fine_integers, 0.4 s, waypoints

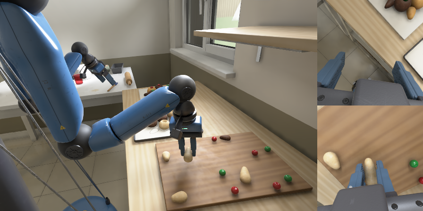R 379 -385 68, 8 -5 -100, 57 -81 9, 25. L 438 252 173, 52 5 -85, 10 -100 0, 94. Base. Camera 12 -675 459, 59 68 -43, 74 -67 -6
37875,-38514,6819,29263,9300,979,2517,43784,25161,17311,-29956,-1463,-8459,9400,0,0,0

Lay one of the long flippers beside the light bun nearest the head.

47067,-26735,8807,29986,7902,1377,2488,43817,25152,17294,-29959,-1462,-8453,9400,1,-10,-2
